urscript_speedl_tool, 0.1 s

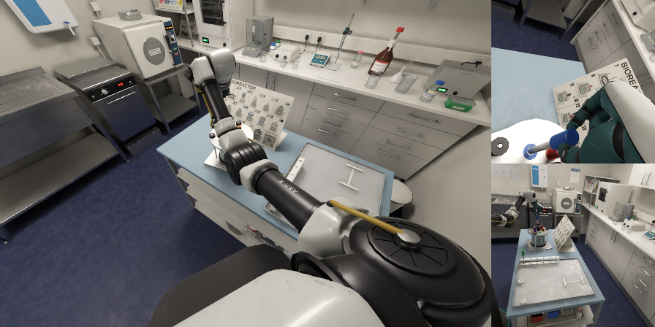R -113 380 637, 1 100 0, -29 0 96, 8, tips 15 31 124, 15 61 125, 6 46 62, -10 42 56, -22 41 51. Base. Head -25 50. Camera 688, 0 77 64, 100 0 0

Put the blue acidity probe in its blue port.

speedl(in_tool([-0.001, -0.001, 0.018, 0.00, 0.00, 0.00]), a=5)
rq_move(255)
set_thumb([0.000, 0.000, 0.000])
set_index([0.000, 0.000, 0.000])
set_middle([0.000, 0.000, 0.000])
set_ring([0.000, 0.000, 0.000])
set_little([0.000, 0.000, 0.000])
set_base([0.000, 0.000, 0.00])
set_head([0.00, 0.00])
